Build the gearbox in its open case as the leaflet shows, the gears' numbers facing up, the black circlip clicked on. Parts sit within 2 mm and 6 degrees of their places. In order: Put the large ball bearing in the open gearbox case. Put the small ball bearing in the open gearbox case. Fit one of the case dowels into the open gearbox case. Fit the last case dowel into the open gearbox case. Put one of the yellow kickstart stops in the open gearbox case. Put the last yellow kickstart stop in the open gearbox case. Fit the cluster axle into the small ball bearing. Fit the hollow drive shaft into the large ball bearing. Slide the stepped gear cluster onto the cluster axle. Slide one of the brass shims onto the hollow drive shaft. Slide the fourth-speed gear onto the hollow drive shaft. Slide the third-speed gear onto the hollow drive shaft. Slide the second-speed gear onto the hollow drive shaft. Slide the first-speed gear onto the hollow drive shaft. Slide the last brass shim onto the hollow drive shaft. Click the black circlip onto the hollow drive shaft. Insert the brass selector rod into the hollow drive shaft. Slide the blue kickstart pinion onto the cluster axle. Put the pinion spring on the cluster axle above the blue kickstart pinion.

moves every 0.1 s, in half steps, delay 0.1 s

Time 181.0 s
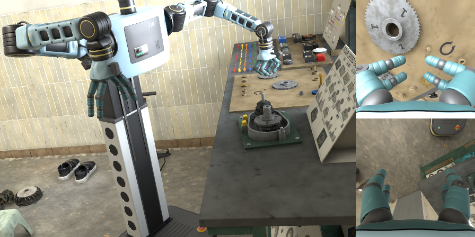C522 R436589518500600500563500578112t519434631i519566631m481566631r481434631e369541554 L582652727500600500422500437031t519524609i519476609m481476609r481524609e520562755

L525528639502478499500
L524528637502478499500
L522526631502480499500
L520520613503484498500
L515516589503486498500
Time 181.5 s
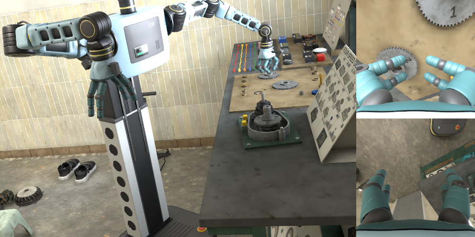C522 R436589518500600500563500578112t519434631i519566631m481566631r481434631e369541554 L587658755499600499433499426031t519524609i519476609m481476609r481524609e522564753

L508510554
hold
hold
hold
hold
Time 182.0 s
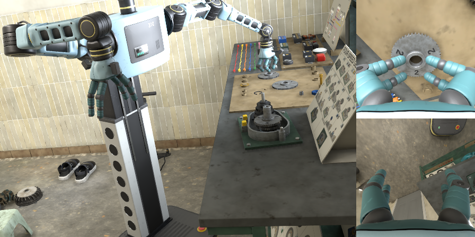C522 R436589518500600500563500578112t519434631i519566631m481566631r481434631e369541554 L589660764500600500436500423031t519524609i519476609m481476609r481524609e524566752

hold
hold
L499498498
L498498497
hold
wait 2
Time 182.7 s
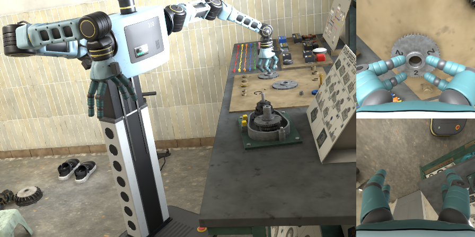C522 R436589518500600500563500578112t519434631i519566631m481566631r481434631e369541554 L589660763500600500436500423031t519524609i519476609m481476609r481524609e524565752

L498510501
L498522501
L498528501
L499528498
L498520501
L497514500
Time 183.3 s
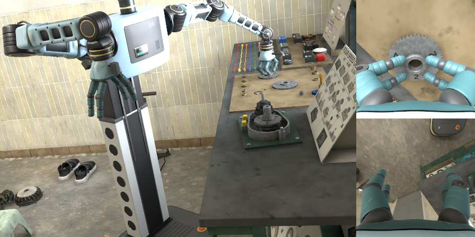C522 R436589518500600500563500578112t519434631i519566631m481566631r481434631e369541554 L589664764500600500436500423031t519524609i519476609m481476609r481524609e526568750

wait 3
L498502501
hold
Lt500501500r500501500
Lt500495500i500505500m500505500r500495500
hold
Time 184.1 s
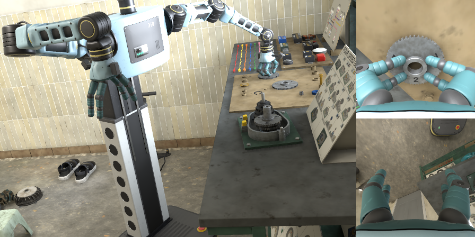C522 R436589518500600500563500578112t519434631i519566631m481566631r481434631e369541554 L589665763500600500436500423031t519524609i519476609m481476609r481524609e527568749

Lm500505500
Li500503499m500503499r500497499
Lt500494496i500510494m500510494r500490494
Lt500489492i500517488m500517488r500484488
L498498501t500489491i500518486m500518486r500483487
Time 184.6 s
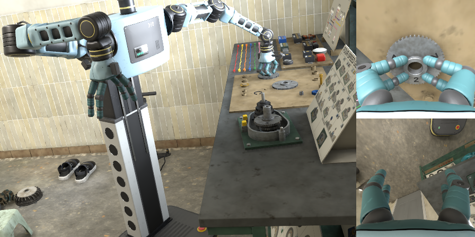C522 R436589518500600500563500578112t519434631i519566631m481566631r481434631e369541554 L589666764500600500436500423022t519519608i519481608m481481608r481519608e527568749

L498492501t500490493i500517488m500516488r500484488
L496484488500502500500
L491474469499504498500
L484464437499510498500
L477454404500514500500
L474452379500518500500
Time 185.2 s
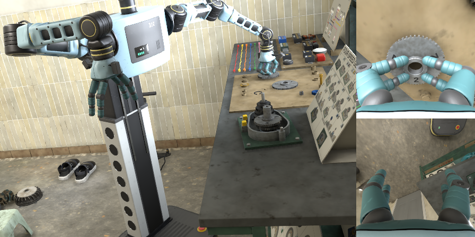C522 R437589518500600500563500578112t519434631i519566631m481566631r481434631e369541554 L588663758500600500434500425021t519519608i519481608m481481608r481519608e523564753

L472452368500520500500
L473456362498522501500e488492511
L472458361498522501500e495500504
L469460360498522501500
L469460360498522501500
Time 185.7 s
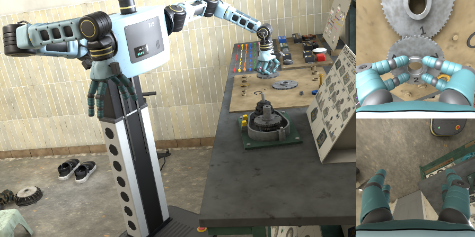C522 R437589518500600500563500578112t519434631i519566631m481566631r481434631e369541554 L582654730500600501424500435021t519519607i519481608m481481608r481519608e520562755

L469458360498522501500
L469458360497522500500
L470460362499522498500
L470460362500522500500
L470460362500522500500
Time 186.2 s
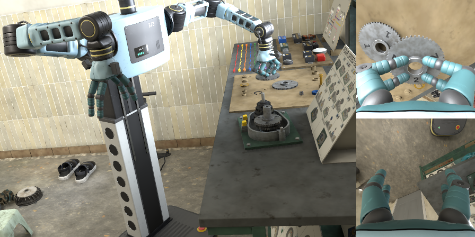C522 R436589518500600500563500578112t519434631i519566631m481566631r481434631e369541554 L577647702500600500414501448021t519519607i519481608m481481608r481519608e526564750

L470460362498522501500
L470460362498520501500
L469460363498520501500
L469460363500522500500e557522419
L469458363499522498500e555516410
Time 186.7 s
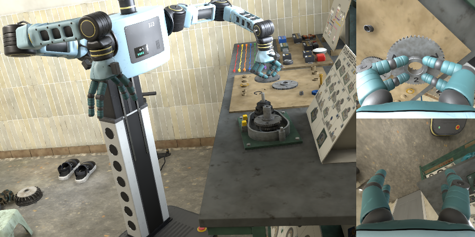C522 R436589518500600500563500578112t519434631i519566631m481566631r481434631e369541554 L571640673500600500408500462021t519518607i519481608m481481608r481519608e537570738

L470458362499522498500e551512406
L470458362497522500500e547512396
L469460363498522501500e542508387
L470460365500522500500
L470458365500522500500
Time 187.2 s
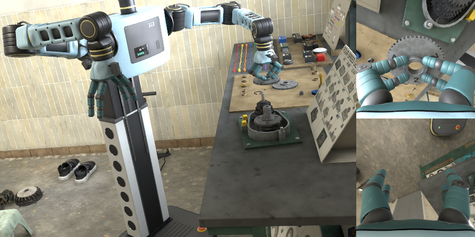C522 R436589518500600500563500578112t519434631i519566631m481566631r481434631e369541554 L565632645500600500403500477021t519519607i519481608m481481608r481519608e546572716

L470458365499520498500
L469460363497520500500
L469460363497522500500
L467462364497522500500
L470466365499522498500
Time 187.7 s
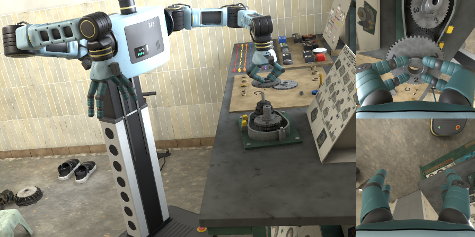C522 R436589517500600500563500578112t519434631i519566631m481566631r481434631e369541554 L560625616499600501400499492021t519519608i519481608m481481608r481519608e548571689

L474494379499520498500
L479538406499516498500
L484572439
L493582470
L498564491496502498500
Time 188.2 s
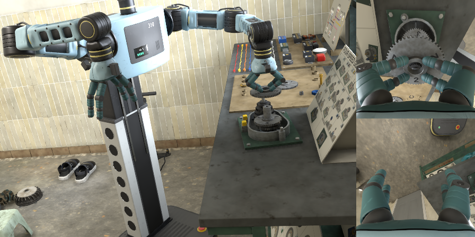C522 R436589517500600500563500578112t519434631i519566631m481566631r481434631e369541554 L555630595499600502400499503021t519519608i519481608m481481608r481519608e542574670

L500536503
hold
Li500517487m500516489
hold
hold
